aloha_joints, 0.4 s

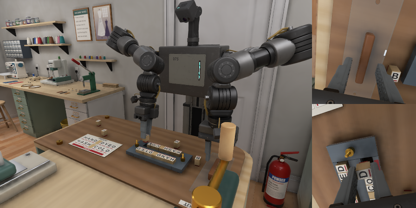R joints 111 -5 -116 89 -63 12 93, 538 15 77, 16 0 -99, -99 -3 -16, 23. L joints 109 36 -118 98 -71 13 -29, 546 304 67, 0 0 -100, 2 -100 0, 40. Torso joints 721. Base. Camera 1103 445 433, -79 -53 -30, -55 84 -2
[1.901, 0.634, -2.065, 1.704, -1.242, 0.224, -0.506, 0.37, 1.933, -0.096, -2.031, 1.549, -1.095, 0.210, 1.618, 0.21, 0.721, 0.000, 0.000, 0.000]

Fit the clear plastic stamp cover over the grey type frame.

[1.893, 0.634, -2.066, 1.702, -1.237, 0.218, -0.508, 0.37, 1.929, -0.097, -2.033, 1.548, -1.094, 0.205, 1.619, 0.18, 0.721, 0.000, 0.000, 0.000]
